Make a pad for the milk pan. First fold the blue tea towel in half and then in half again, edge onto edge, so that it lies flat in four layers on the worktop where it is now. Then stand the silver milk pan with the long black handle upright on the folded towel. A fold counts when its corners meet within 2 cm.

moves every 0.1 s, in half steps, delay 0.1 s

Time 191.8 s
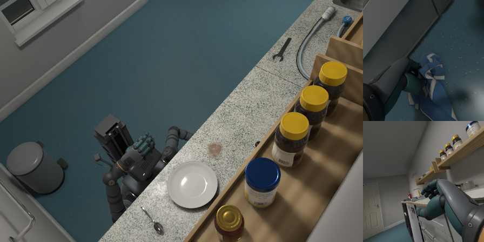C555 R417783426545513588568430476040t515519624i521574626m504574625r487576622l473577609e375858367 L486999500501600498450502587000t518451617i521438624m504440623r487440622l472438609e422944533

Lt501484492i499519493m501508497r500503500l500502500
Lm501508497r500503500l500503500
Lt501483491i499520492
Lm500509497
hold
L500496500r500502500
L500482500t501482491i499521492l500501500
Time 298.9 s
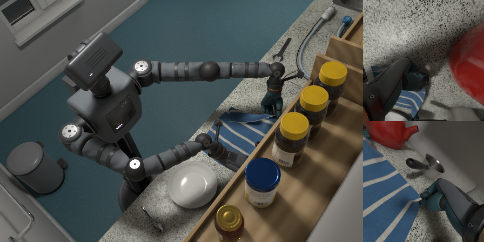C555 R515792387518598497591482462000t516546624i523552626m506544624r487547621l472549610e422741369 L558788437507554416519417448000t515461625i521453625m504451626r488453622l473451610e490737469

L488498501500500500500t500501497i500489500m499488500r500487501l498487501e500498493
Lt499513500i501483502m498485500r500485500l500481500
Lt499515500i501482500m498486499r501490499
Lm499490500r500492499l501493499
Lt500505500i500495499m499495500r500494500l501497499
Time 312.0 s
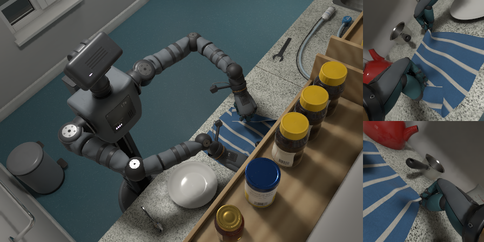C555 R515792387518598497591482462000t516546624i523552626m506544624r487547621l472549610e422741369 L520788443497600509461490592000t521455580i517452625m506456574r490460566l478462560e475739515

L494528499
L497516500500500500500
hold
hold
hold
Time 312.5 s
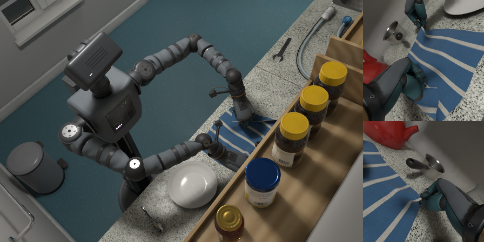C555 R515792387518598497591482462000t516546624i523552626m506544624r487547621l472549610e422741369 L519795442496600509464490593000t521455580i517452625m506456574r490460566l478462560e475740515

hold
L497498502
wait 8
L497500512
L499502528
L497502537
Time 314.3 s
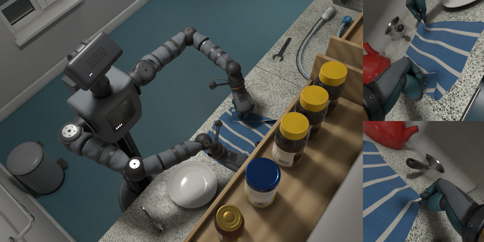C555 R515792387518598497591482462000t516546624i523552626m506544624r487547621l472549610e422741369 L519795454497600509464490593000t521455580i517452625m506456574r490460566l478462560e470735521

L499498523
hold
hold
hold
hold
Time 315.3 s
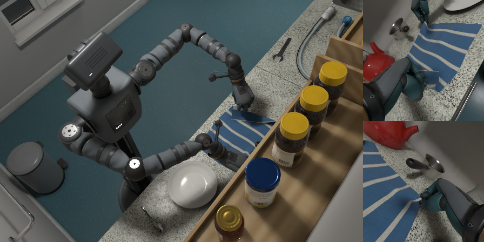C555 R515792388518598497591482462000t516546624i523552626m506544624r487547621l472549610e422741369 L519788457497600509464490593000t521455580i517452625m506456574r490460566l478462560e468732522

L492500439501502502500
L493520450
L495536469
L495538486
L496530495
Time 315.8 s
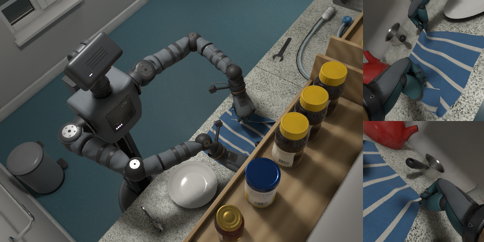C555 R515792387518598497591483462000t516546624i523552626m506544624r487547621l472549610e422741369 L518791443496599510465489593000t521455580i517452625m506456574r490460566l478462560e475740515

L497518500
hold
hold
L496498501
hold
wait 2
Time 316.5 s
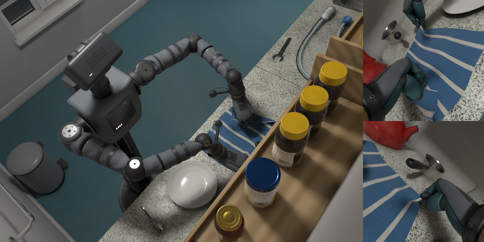C555 R515792387518598497591482462000t516546624i523552626m506544624r487547621l472549610e422741369 L518796443496599510465490593000t521455580i517452625m506456574r490460566l478462560e475741515

L496500501
hold
hold
L498500501
hold
L496502501
hold
Li499500500
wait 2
L498500511
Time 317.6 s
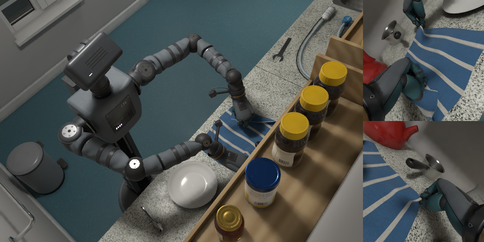C555 R515792387518598497591482462000t516546624i523552626m506544624r487547621l472549610e422741369 L518796443496599509465490593000t521456580i517452624m506456574r490460566l478462560e475740515

L498500521
L497500527
L497500527
L497500527
L499500528
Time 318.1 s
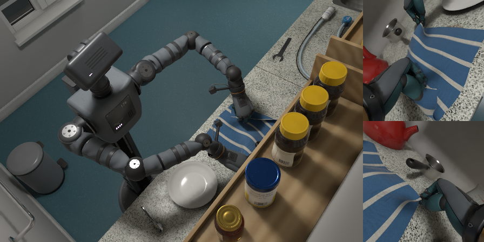C555 R515792388518598497591482462000t516546624i523552626m506544624r487547621l472549610e422741369 L519796448496599509465490593000t521456580i517452625m506456574r490460566l478462560e472738518

L499500528
L499500528
L497500527
L497500527
L499500528
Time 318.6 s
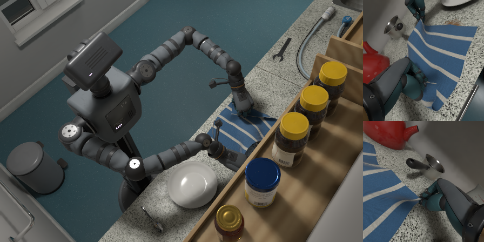C555 R515792388518598497591482462000t516546624i523552626m506544624r487547621l472549610e422741369 L519796456496599509465490593000t521456580i517451625m506456574r490460566l478462560e469734521

L498500524i500502499
L496500515
hold
L497500500i500502500
Li500501500
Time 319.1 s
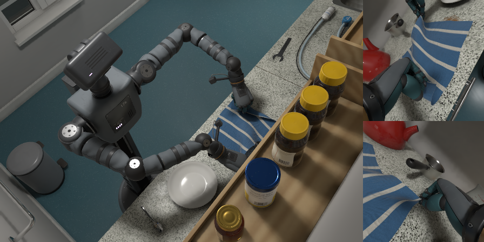C555 R515792387518598497591482462000t516546624i523552626m506544624r487547621l472549610e422741369 L519796461496599510465490593000t521456580i517452624m506456574r490460566l478462560e467732523

hold
hold
hold
L500500510
L501498522i500499500
L501500529
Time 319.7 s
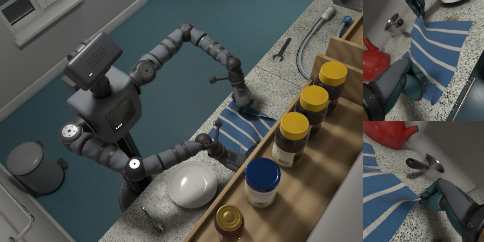C555 R515792387518598497591482462000t516546624i523552626m506544624r487547621l472549610e422741369 L519796461496599509465490593000t521456580i517453624m506456574r490460566l478462560e467731523

L504500529
L503498528
L503498528
L503498528
L502498526
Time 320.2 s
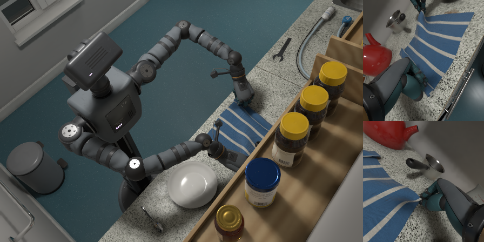C555 R515792387518598497591482462000t516546624i523552626m506544624r487547621l472549610e422741369 L521796469496599510465490593000t521456580i518454624m506456574r490460566l478462560e465729525

L499498516
hold
hold
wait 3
L498500497
hold
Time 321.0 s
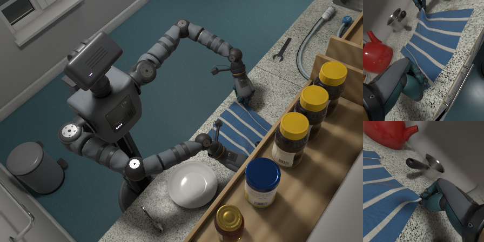C555 R515792387518598497591482462000t516546624i523552626m506544624r487547621l472549610e422741369 L522796473496599510465489593000t521456580i518454624m506456574r490460566l478462560e464728525

Li500498501
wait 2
Li499497501
L498500504i499497501
L504498512
L507498520i499497501
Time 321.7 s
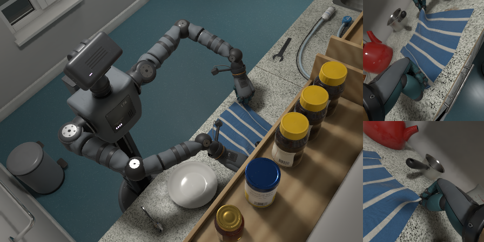C555 R515792387518598497591482462000t516546624i523552626m506544624r487547621l472549610e422741369 L522796473496599510465490593000t521456580i517453624m506456574r490460566l478462560e464728525

L507498520
L508498521
L510500520
L509500518i500501500
L507500520
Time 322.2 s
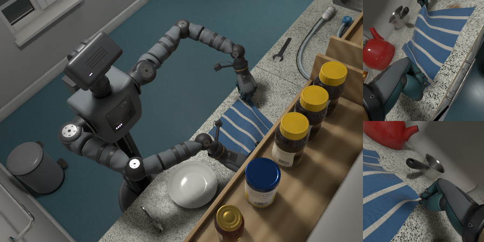C555 R515792388518598497591482462000t516546624i523552626m506544624r487547621l472549610e422741369 L526795478496599509465490593000t521456580i517450625m506456574r490460566l478462560e464729525

L508500521i500502499
L507500520
L505500516i500502499
Li500503499
Li500502500
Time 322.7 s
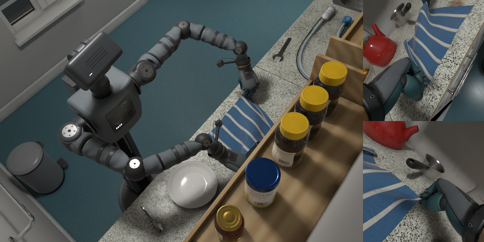C555 R515792388518598497591482462000t516546624i523552626m506544624r487547621l472549610e422741369 L529796483496599509465490593000t521456580i517451625m506456574r490460566l478462560e465729525

Li500502500
hold
hold
hold
hold
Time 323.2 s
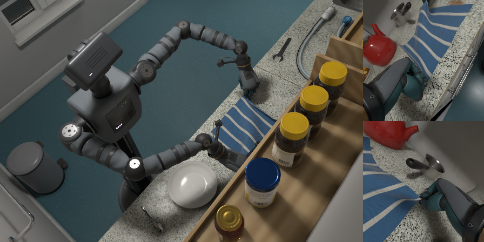C555 R515792387518598497591482462000t516546624i523552626m506544624r487547621l472549610e422741369 L529796483496599510465489593000t521456580i517453624m506456574r490460566l478462560e465729525

hold
hold
Li500499500
hold
hold
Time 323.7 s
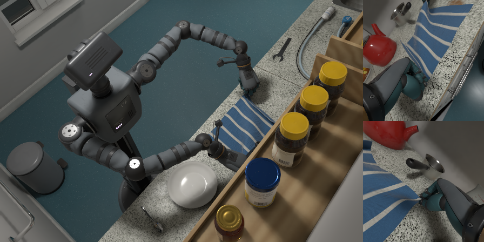C555 R515792387518598497591482462000t516546624i523552626m506544624r487547621l472549610e422741369 L529796483496599510465490593000t521456580i517453624m506456574r490460566l478462560e465729525

Li500502500
Li500503499
Li500502499
Li500499500
Li500499501
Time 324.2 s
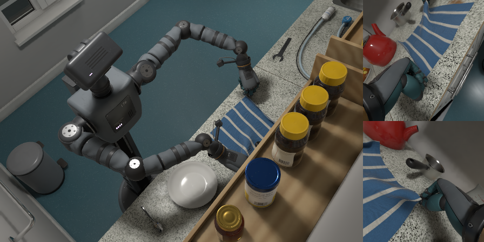C555 R515792387518598497591482462000t516546624i523552626m506544624r487547621l472549610e422741369 L529796483496599510465489593000t521456580i518455623m506456574r490460566l478462560e465729525

Li500501500
Li500501500
Li500499500
hold
L498496501
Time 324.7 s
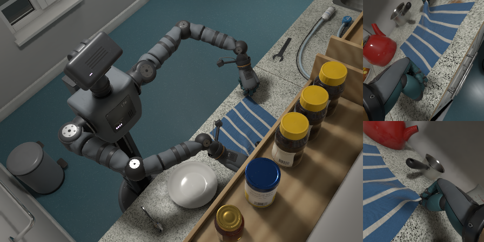C555 R515792387518598497591482462000t516546624i523552626m506544624r487547621l472549610e422741369 L529796483496599510465489593000t521456580i518454624m506456574r490460566l478462560e465729525

L504490509i500501500
L513484518
L519474518i500501500
L520464517i500499500
L521460515499496498500
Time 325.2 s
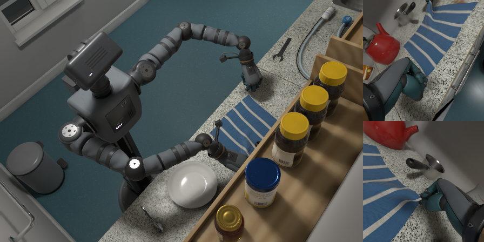C555 R515792387518598497591482462000t516546624i523552626m506544624r487547621l472549610e422741369 L533791487496599509465490593000t521456580i517453624m506456574r490460566l478462560e466730524

L520462510498490497500
L522462509495486496500
L526462508494486495500
L526462505494486495500
L525462507495486496500i500498501
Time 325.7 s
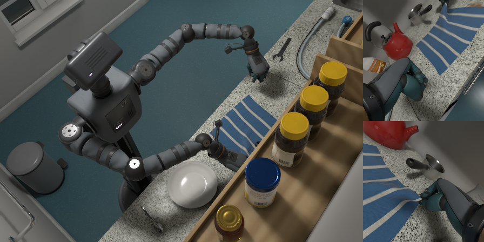C555 R515792387518598497591482462000t516546624i523552626m506544624r487547621l472549610e422741369 L540781490498600505455495589000t521456580i518454624m506456574r490460566l478462560e468732522

L522462506495486496500
L519468506495486496500
L510480503496492498500i499499500
hold
hold
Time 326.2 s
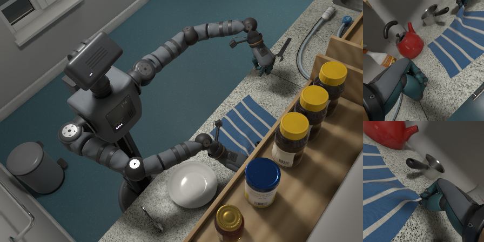C555 R515792387518598497591482462000t516546624i523552626m506544624r487547621l472549610e422741369 L546773491500600500446500584000t521456580i517453624m506456574r490460566l478462560e471734520

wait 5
Rt503530483i496480491m499494496r500502501l500502500
Rt501510494i498495498m499506500r500509501l498511501
Rt499488500i499510499m498522503r500520502l499516501
Rt498479501i500516500m499521502r499520500l500517500
Rt498476501i498517498m498518500r501514500
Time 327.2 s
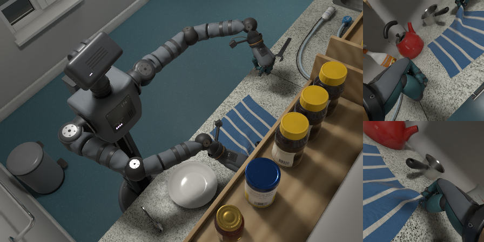C555 R515792387518598497591482462000t516542623i522557626m505556626r487560623l471561611e422741369 L546773491500600500446500584000t521456580i518454624m506456574r490460566l478462560e471734520

Rt499485501i499511499m499510499r501506499l501508499
Rt500495500i499503499m499505499l501505499
hold
Rt500502500
Rt500501500
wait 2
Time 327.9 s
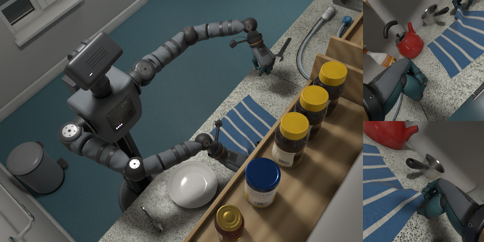C555 R515792387518598497591482462031t515524624i521569625m504570625r488570622l473572609e422741369 L546773491500600500446500584000t521456580i518454624m506456574r490460566l478462560e471734520

R498496481t500495500i500505500m500505500r500505500l500505500
R501490464
R495468459
R483450468500502500500
R464450495501510504500
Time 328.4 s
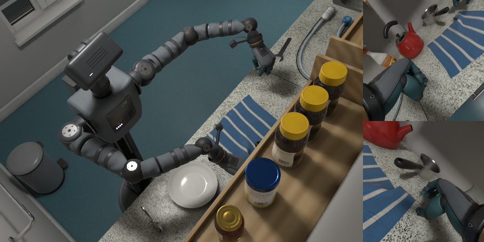C555 R515787380518598497591482462040t515520624i521574625m504574625r488575622l473576609e421740366 L546773491500600500446500584000t521456580i518454624m506456574r490460566l478462560e471734520

R448460521503518508500 L494500502
R441468534502520509500
R437474536502522509500
R439476538503522510500
R440476537503522510500
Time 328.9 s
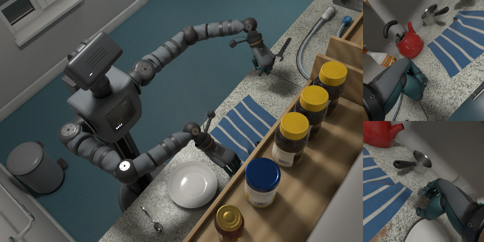C555 R501778387511599497584489447040t515519624i521574625m504575625r488575622l473577609e418732362 L546773491500600500446500584000t521456580i518454624m506456574r490460566l478462560e471734520

R447478532502520509500
R456484528502516509500
R475492516
R489498506
hold
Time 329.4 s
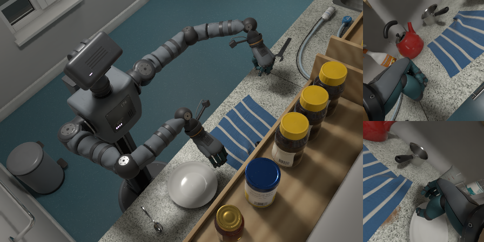C555 R491774394504600497577495436040t515519624i521574625m504575625r488575622l473577609e419727364 L546773491500600500446500584000t521456580i518454624m506456574r490460566l478462560e471734520

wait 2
Lt499500508i499490503m500500504r500500501
Lt498508528i499472505m499497521r500502513l500501505
Lt496531543i501453503m498476543r499490539l500499526
Lt495549534i502456499m498452544r497453554l497475546
Lt496548516i502466496m499443529r498435541l493440538
